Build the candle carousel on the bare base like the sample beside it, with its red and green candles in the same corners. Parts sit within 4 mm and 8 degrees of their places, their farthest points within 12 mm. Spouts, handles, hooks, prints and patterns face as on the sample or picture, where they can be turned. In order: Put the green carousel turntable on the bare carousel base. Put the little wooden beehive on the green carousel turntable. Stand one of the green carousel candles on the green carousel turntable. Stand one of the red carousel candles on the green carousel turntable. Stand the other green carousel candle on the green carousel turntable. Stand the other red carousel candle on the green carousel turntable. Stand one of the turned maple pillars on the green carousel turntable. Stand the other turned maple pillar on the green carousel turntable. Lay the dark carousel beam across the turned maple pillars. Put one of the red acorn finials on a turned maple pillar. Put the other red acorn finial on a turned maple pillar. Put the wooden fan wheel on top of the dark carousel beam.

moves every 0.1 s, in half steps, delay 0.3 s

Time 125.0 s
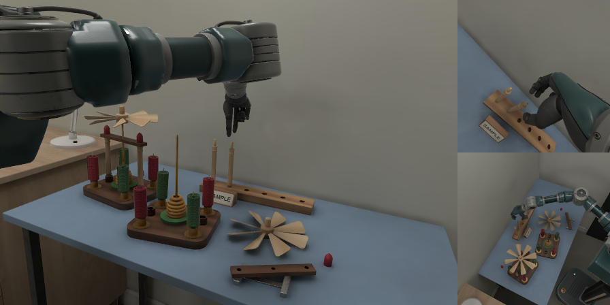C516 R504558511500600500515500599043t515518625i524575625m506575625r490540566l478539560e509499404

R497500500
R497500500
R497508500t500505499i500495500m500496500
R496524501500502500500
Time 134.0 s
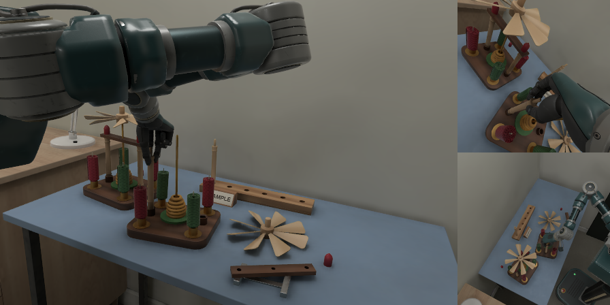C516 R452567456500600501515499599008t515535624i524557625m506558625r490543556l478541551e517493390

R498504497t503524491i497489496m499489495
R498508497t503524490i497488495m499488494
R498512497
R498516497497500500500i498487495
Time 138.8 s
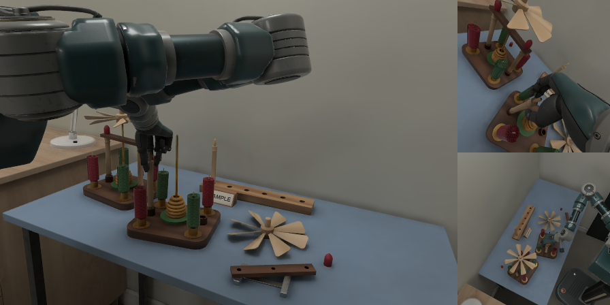C516 R451570455500600504514496599032t514524624i524571625m505570625r490541559l478540554e518497390

R497480500r500500502l500500502
R496462498499500498500r500500502
R496446498
R499438506l501499501
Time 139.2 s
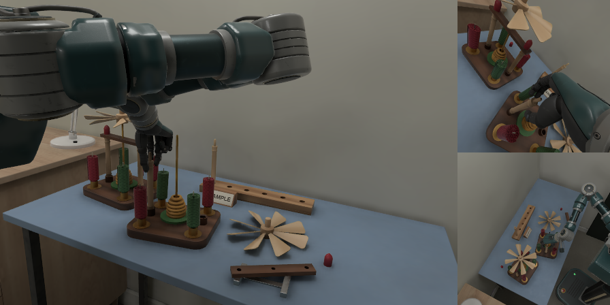C516 R451570455500600504514496599032t514523624i524570625m506570625r490540564l478540558e518497390

R518438527498500501500e501460482
R536444550m501500500e499464483
R549454570e499474488
R555464581500498500500e496490501
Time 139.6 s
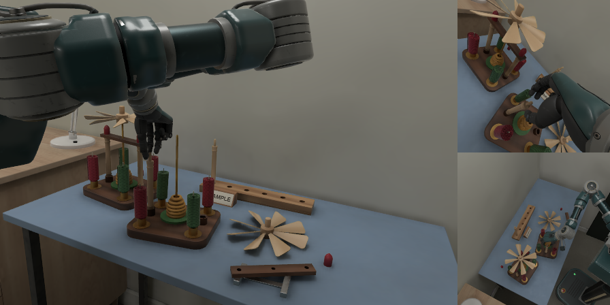C516 R452559456501600503514497599032t514523624i524570625m506570625r490540566l479539560e518489387

R560472588498498501500e493496511
R560476588
R559482589
R557490590499500498500
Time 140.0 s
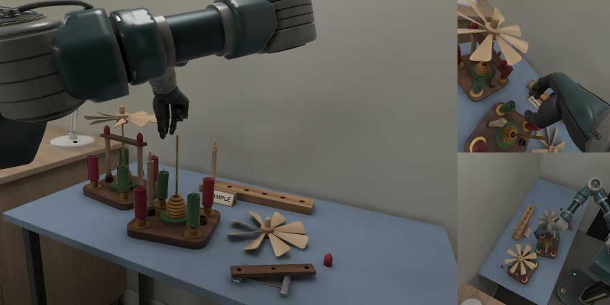C516 R463550471500600502513498599032t514523624i524570625m506570625r490540566l479539560e517485387

R558498592e477520546
R557506593e472522549
R553520591500502500500e465532560
R549532586
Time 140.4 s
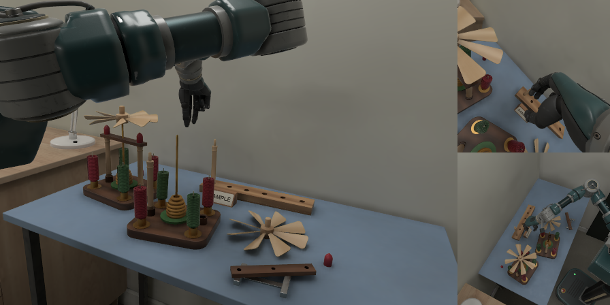C516 R474547488500600501513499599032t514523624i524570625m506570625r490540566l479539560e515487392

R540546578500502500500
R530554565
R516550541499500498500
R507538519
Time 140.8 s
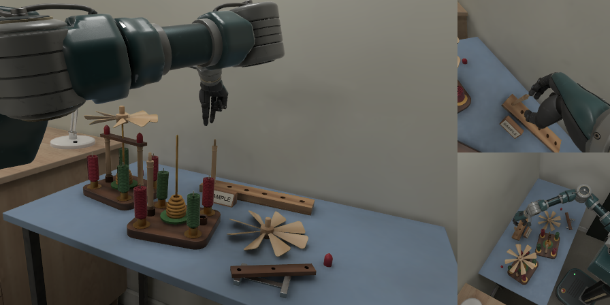C516 R487551509500600500514500599032t514523624i524570625m506570625r490540566l479539560e506496406

R499520506
hold
hold
hold
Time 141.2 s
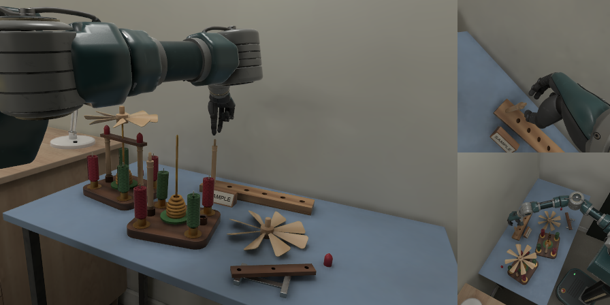C516 R491560518500600499514501599032t514523624i524570625m506570625r490540566l479539560e501502412

R496518498502502499500
R496536498
R496548498e495522504
R497546500e494522505
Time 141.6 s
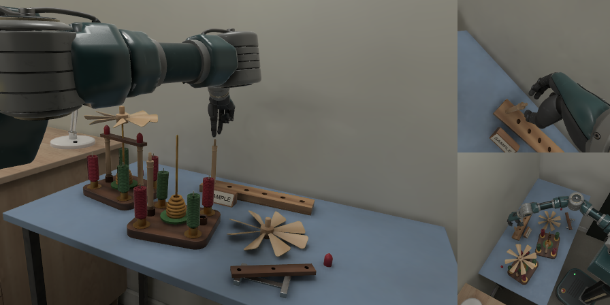C516 R491560518500600499514501599032t514523624i524570625m506570625r490540566l479539560e501503411

R496542498e493524508
R496536498e494522505
R497518500
hold
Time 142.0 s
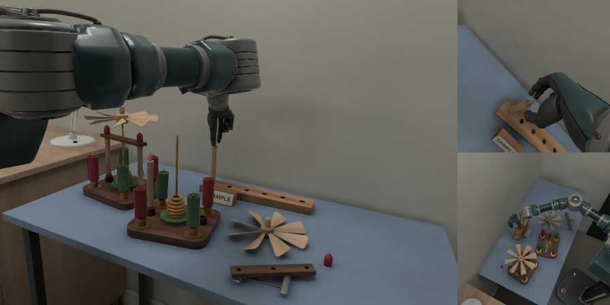C516 R491570517500600500515500599032t514523624i524570625m506570625r490540566l479539560e501507412

R496500498502500499500
hold
hold
hold
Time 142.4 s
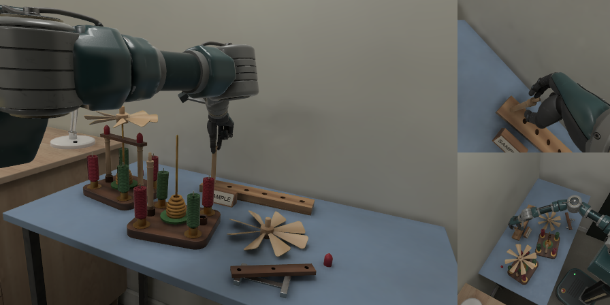C516 R491574517500600500515500599032t514523624i524570625m506570625r490540566l479539560e501508412

hold
Rt501503500i500496500m500496500
hold
Rt500503500i500496500
Rt500503500i500496500m500496500
Ri500496500
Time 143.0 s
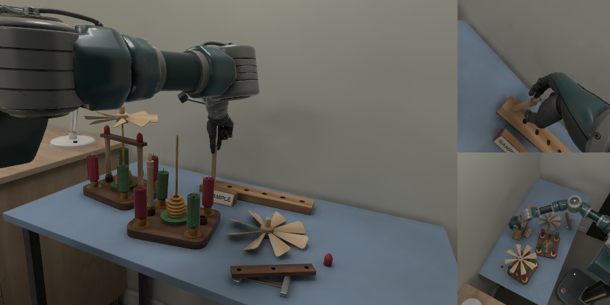C516 R490574517501600500515500599031t515524624i524569625m506569625r490540566l479539560e501508412

Rt500503500i500496500m500496500
Ri500495500m500496500
Rt500503500i500495500m500496500
Rt500503501i500495500m500496501
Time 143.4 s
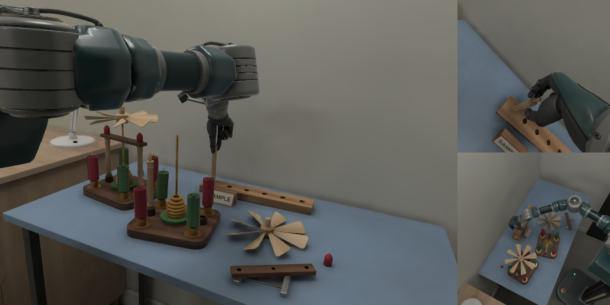C516 R490574517501600500515500599021t515528624i524564625m506564625r490540566l479539560e501508412

Rt500503501i500495500m500496501
Rt500504500i500495500m500495500
Rt500502500i500498500m500499500
Rt500507498i499498499m500498498r500500499l500500499
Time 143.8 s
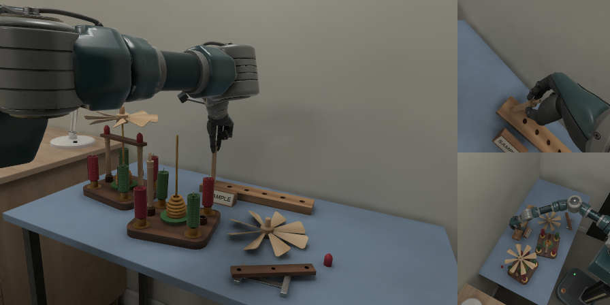C516 R491574517501600500515500599013t515531624i524558625m506559625r490540566l479539560e501508412

Rt501513496i499496498m499495497r500500497l500500498
Rt501516495i498494497m499493497l501500497
Ri499493497r500500497
Rm500492497r500500497l501501497
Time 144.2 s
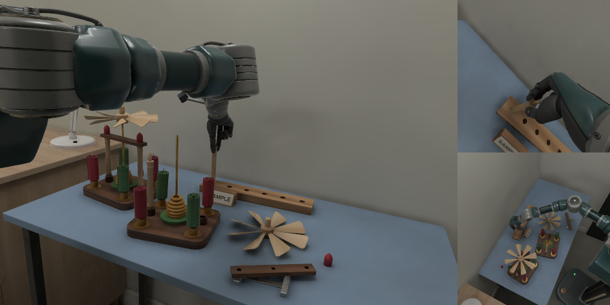C516 R491574517501600500515500599010t515532625i524556626m507558625r490540566l479539559e501508412

Rm500493497r500500497
Ri498493498r500500497l500500498
Rr500500497l500500498
hold
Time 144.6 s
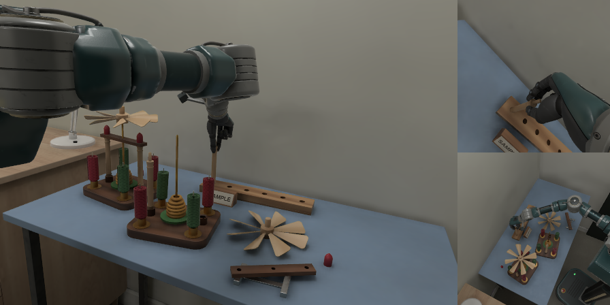C516 R490574517501600500515500599008t515533624i524555625m506557625r490540562l480539556e501508412

Rt502515495r500501498l500501498
hold
hold
R496498498r499501499l500501499
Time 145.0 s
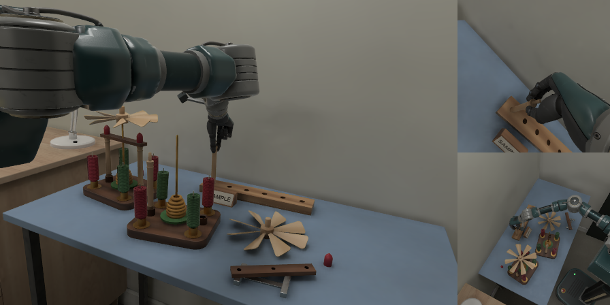C516 R490574517501600500515499599008t515533624i524555625m506557625r491540559l479540553e501508412

hold
hold
Rr500501499l500501499
R499496498
R499482498
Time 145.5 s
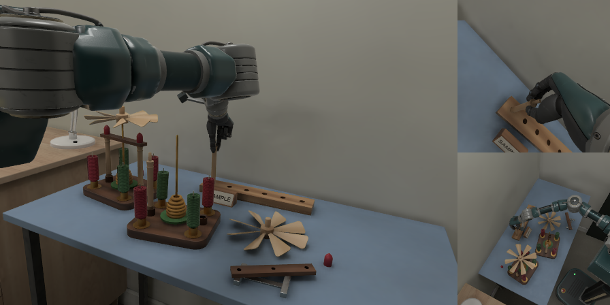C516 R490574517501600500515499599008t515533624i524555626m506557625r490542557l478541551e501508412

R498464497
R499452486
R505448471
R517452444
R526458419e557462430
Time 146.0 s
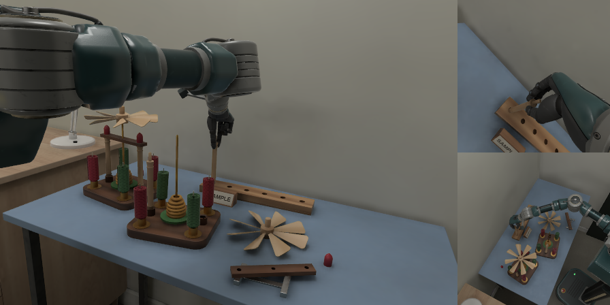C516 R491568516501600500515499599008t515533624i524555626m506557625r490542556l478542551e502505411

R529466404e560466418
R527470401e555472412
R524474400e548476412
R521476400
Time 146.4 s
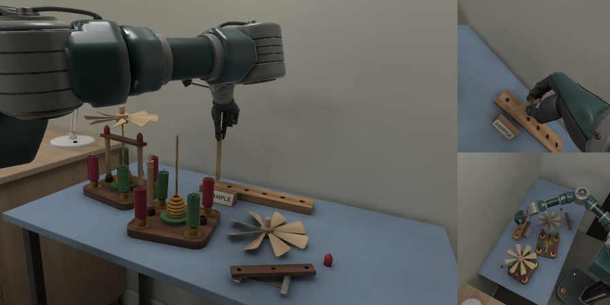C516 R496559502501600501515499599008t515534624i524556626m506557625r490542556l478542551e514497397

R516480397t501514496i498492497r500501499
R512484395
R504486394
R492492395e519496407
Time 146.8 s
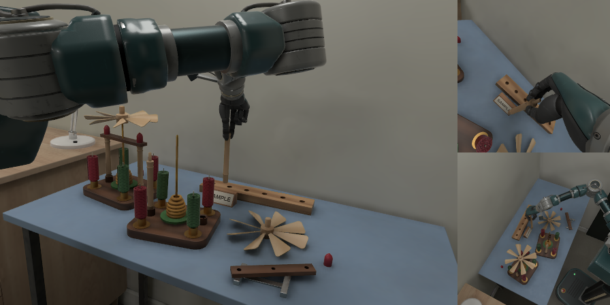C516 R501555483501600501515499599008t515533624i524556626m506557625r490542556l478542551e521493382

R470502402e512496420
R450512412
R437526435497498500500
R436536456
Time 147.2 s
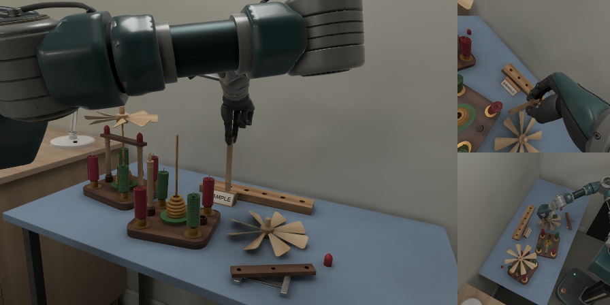C516 R500553459501600501515499599008t515533624i523555626m506557625r490543555l478542551e528492357

R450538478
R470532490
R486518498
hold
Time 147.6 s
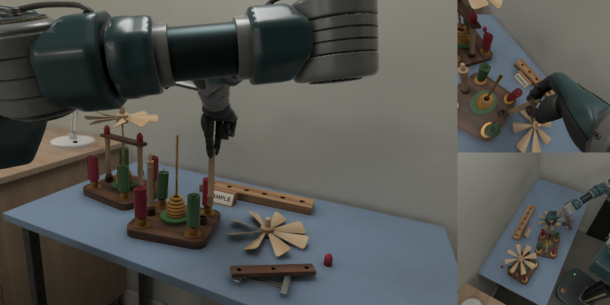C516 R489559448501600500514500599008t515533624i523555626m506557625r490543555l478542551e528495354

hold
hold
R497502500
R496506501
R493508501
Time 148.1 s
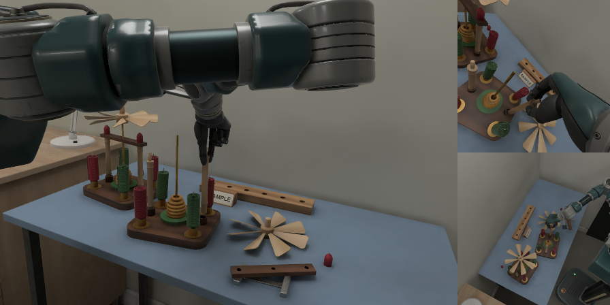C516 R487562448500600500514500599008t515533624i523555626m506557625r490543555l478542551e528496355

R494508502
R494510502
R496510501
R496510498
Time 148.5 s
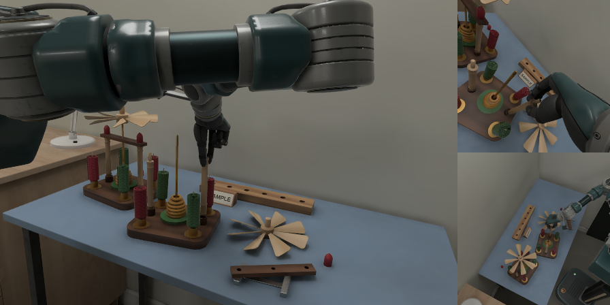C516 R487563448500600500514500599008t515533624i523555626m506557625r490543555l478542551e529497355

R497510500e500500500
R497510500
R499510498
R499514496
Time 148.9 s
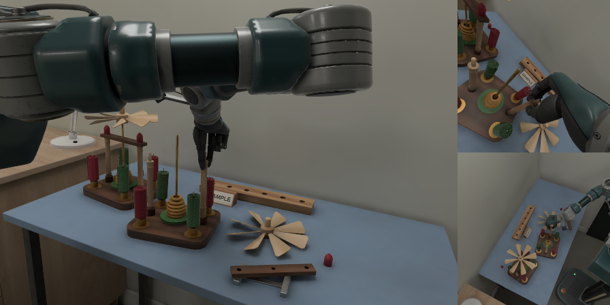C516 R487566448500600500514500599008t515533624i523555626m506557625r490543555l478542551e529498356

R498518494
R498518494
R499518496
R498520497
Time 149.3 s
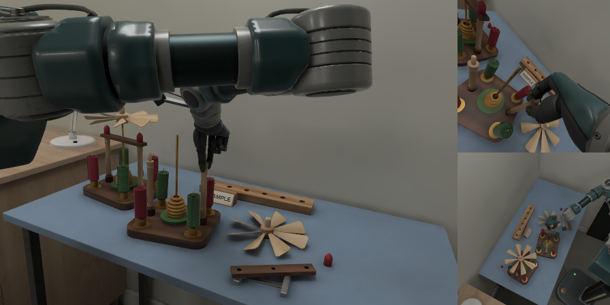C516 R487567448500600500514500599008t515533624i523555625m506557625r490543555l478542551e529499356

R498524497
R498526497
R498526497
R498524497
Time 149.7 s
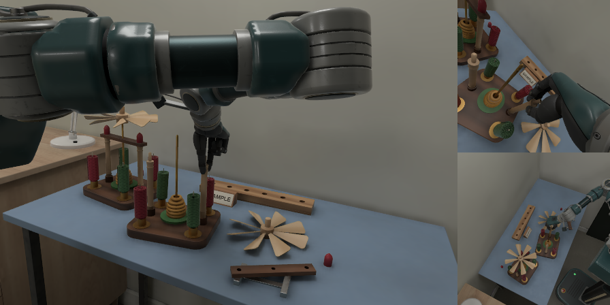C516 R487568448500600501514499599008t515533624i523555625m506557625r490543555l478542551e529500356

R498524497
R498524497
R498498497
R498498497
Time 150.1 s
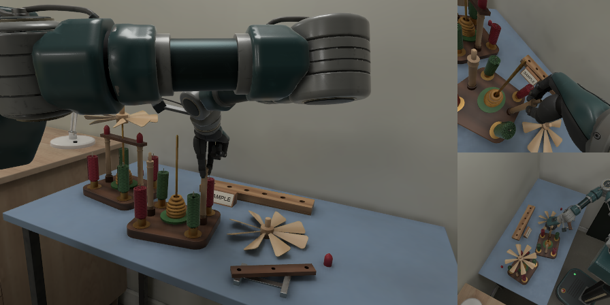C516 R487570448500600501514499599008t515533624i523555625m506556625r490543555l478542551e529501356

R497502500500500500500
hold
hold
hold
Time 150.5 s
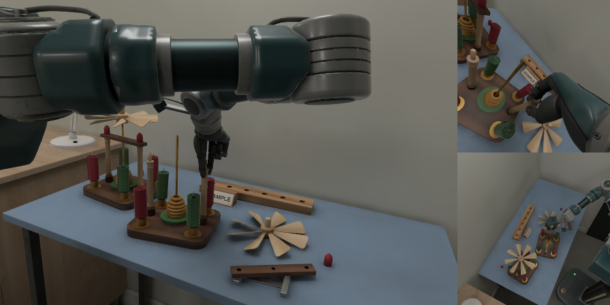C516 R487570448500600500514500599008t515533624i523555625m506557625r490543555l478542551e529501356

Rt501508498i499496499m500496499
R498502497t500501500i500499500m500499500
Rt500499500i500501500m500501500
Rt500499500i500501500m500502500
Rt500498500i500502500m500502500
Rt500498500i500503500m500503500
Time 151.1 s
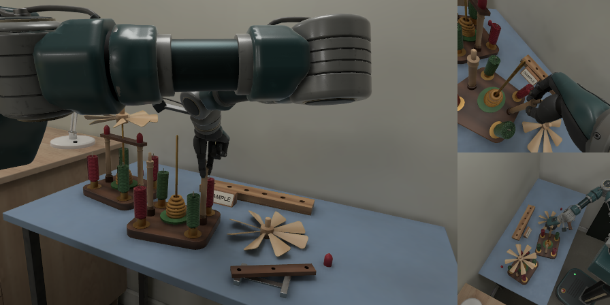C516 R487570448500600500514500599010t515532625i523556626m506557626r490543555l478542551e529501356

Rt500492500i501513500m500510500r500499502l500499501
Rt500488499i501519499m500517499r500498506l501498505
Rt500489500i500517499m500515500r500499504l500498504
Rt500494500i499508500m500508500r500499507l501498504
Rl500499504
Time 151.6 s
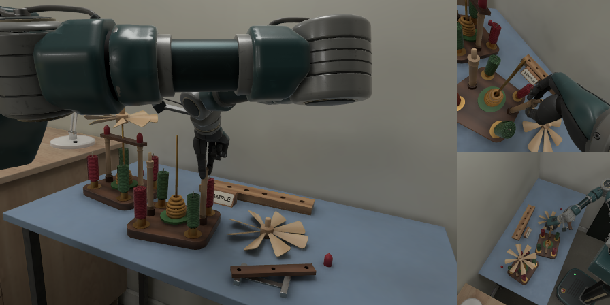C516 R487570447500600500514500599018t515528625i524561626m506562625r490543556l478542551e529501356

Ri500499500m500499500r500499505
R497490500i500499500l500500503
R497470500
R496450501
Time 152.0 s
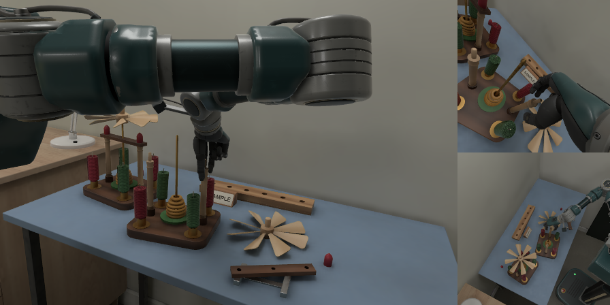C516 R487570447500600500514500599043t514518625i523576625m506576625r490540564l479539557e529501356

R496436501
R511434494e498466474
R541438481e496470450
R567460466500498500500
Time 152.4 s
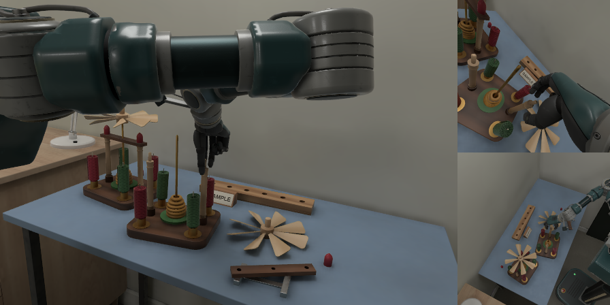C516 R487565447500600500514500599043t514518625i523576625m506575625r490540566l478539559e529498355

R582498449500496500500
R586530438
R580552433498496501500
R571562435499494498500
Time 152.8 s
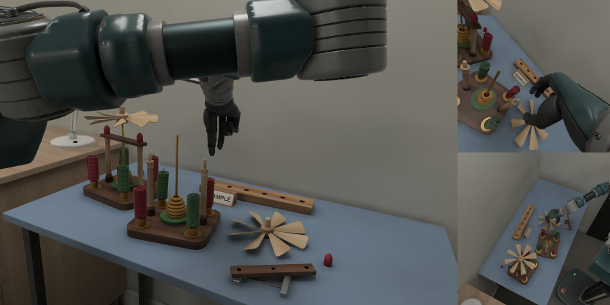C516 R497553443500600500513500599043t515518625i523575625m506575625r490540566l478539559e528495340

R564568435499492498500
R561572435499486498500e480522435
R560576433500478500500
R558576435500474500500
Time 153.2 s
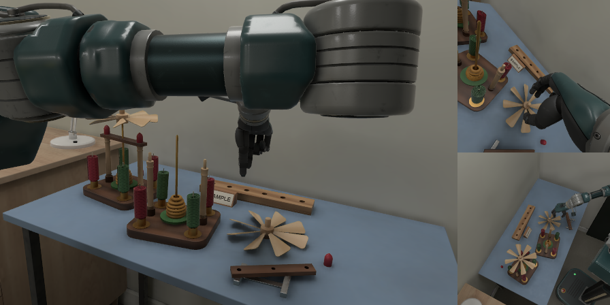C516 R514564429501600500510500600043t515518625i523575625m506575625r490540566l478539559e525503323

R554578436500474500500
R550578441499480498500
R546578445500488497500
R536570455
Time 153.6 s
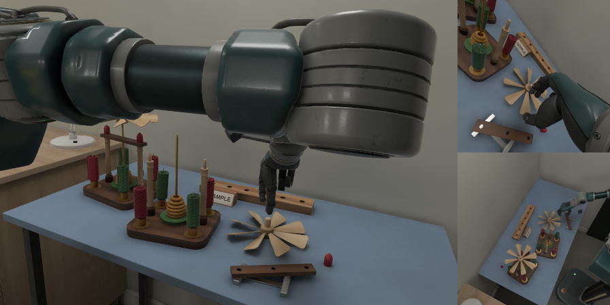C516 R526578417500600500497500600043t515518625i523575625m506575625r490540566l478539559e522506315

R522554470
R511532484
R501514494
hold
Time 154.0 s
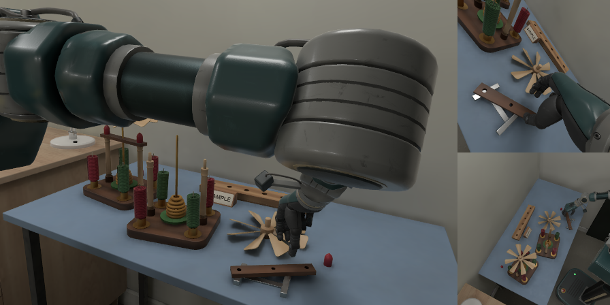C516 R536594406500600500487500599043t515518625i523575625m506575625r490540566l478539559e521510311

hold
hold
hold
hold
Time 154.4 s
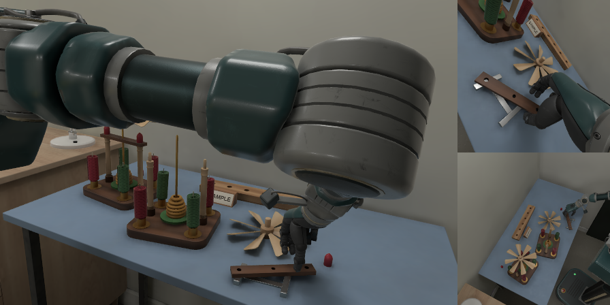C516 R538599404501600500487500599043t515518625i523575625m506575625r490540566l478539559e521511312

R497496502
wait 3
R496500501
R496504501
R496508501
R497510502498498501500
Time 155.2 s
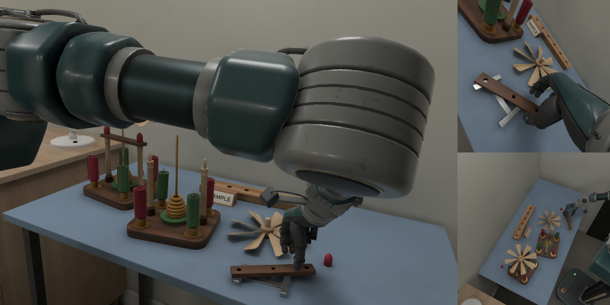C516 R538599405501600500487500599043t515518625i523575625m506575625r490540566l478539559e521511312

R497510502
R497508502
R497508500
R496508501
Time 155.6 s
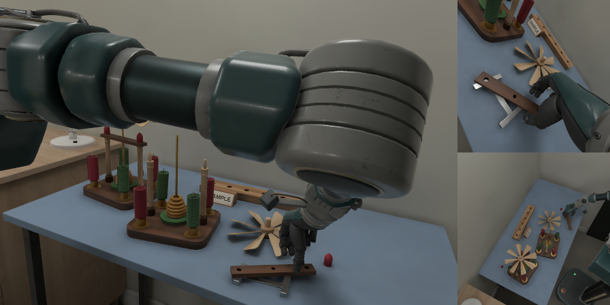C516 R537601405500600499486501599043t515518625i523575625m506575625r490540566l478539559e522511314

R496508501
R496510501
R496510501
R496508501
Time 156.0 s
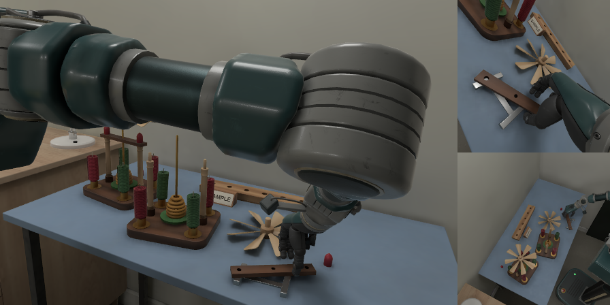C516 R537603405500600499486501599043t515518625i523575625m506575625r490540566l478539559e522512314

R497508500
R497508500
R497506500
hold
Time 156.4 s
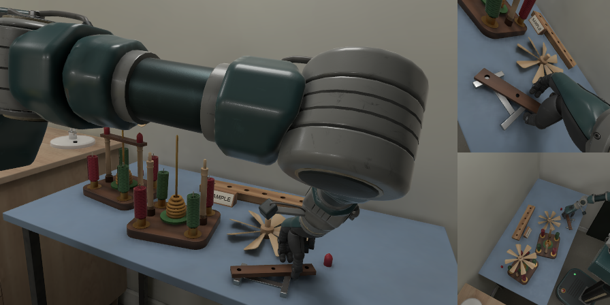C516 R537605405500600499486501599043t515518625i523575625m506575625r490540566l478539559e523512316

R497500500
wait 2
Rt500506500i500495500m500496500
hold
Rt500505500i500495500m500495500
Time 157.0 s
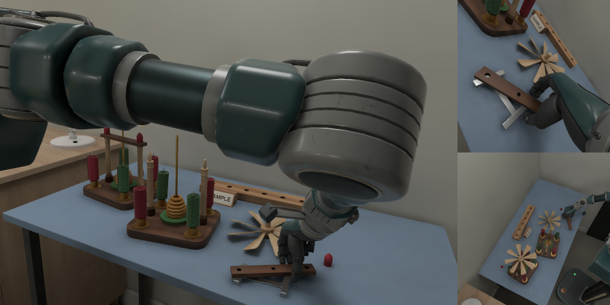C516 R537606405500600499486501599043t515518625i523575625m506575625r490540566l478539559e523513316

Rt500505500i500495500m500496500
Rt500505500i500495500m500496500
Rt500505500i500495500m500496500
Rt500505500i500495500m500496500
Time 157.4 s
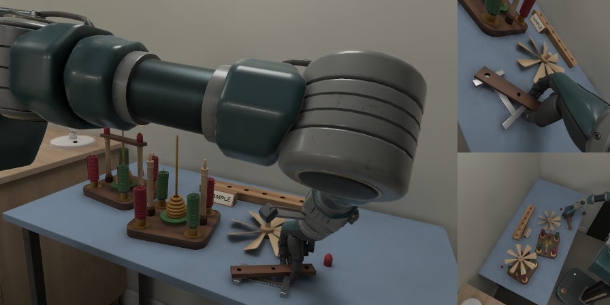C516 R537606405500600499486501599030t515524625i523569625m506569625r490540566l478539559e523513316

Rt500500499i500501500m500498500
Rt501512497i499495499m500496499r500500499l500500499
Rt503524492i499489496m500491496r500500497l501500497
Rt504532488i498484495m499486494
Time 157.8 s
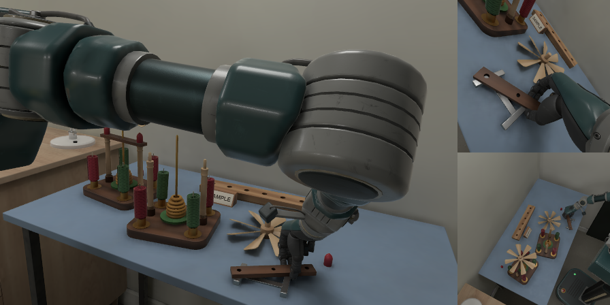C516 R537606405500600499486501599025t515526625i524566626m506566625r490540566l478539559e523513316

Rr500500497l501501497
Ri498484495m499486494r500500497l501501498
Rt503530488r500500497l500500498
Rr500500497l500500498
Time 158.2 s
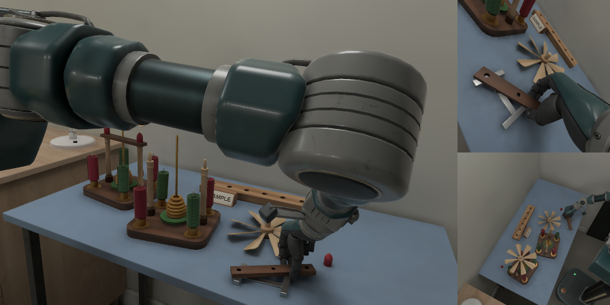C516 R537606405500600499486501599022t515529624i524566625m506566625r490540563l479539556e523513316

hold
Rr500501497l500501498
R496490501e501492502
R495472504
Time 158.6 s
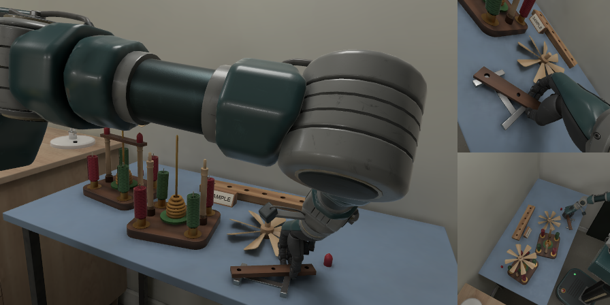C516 R537606405500600499486501599022t515529624i524566625m506566625r491540560l479540554e523513316

R487450513500498500500r499501499l500501499
R474432525500496500500
R462416539500494500500
R456410547500494500500i497483494r500501499l500501499
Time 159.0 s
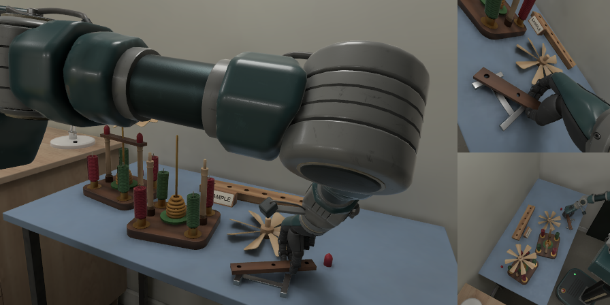C516 R537601406500600499486501599022t515529624i524566625m506566625r490541557l479541552e522511315

R452410550500494500500
R451412551
R449412552e508472527
R448412553
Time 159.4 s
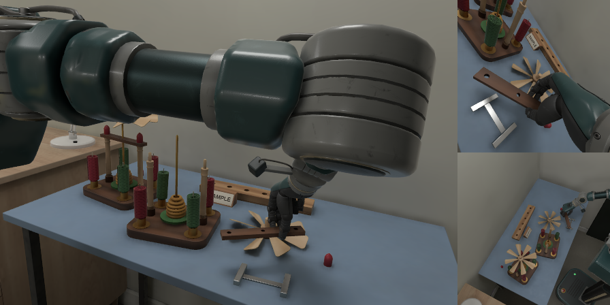C516 R529583415500600500482500598022t515529624i523566625m506566625r490542556l478542551e523507316

R445412553500502500500
R442416552501508502500
R440418554501514502500
R438420553500520500500
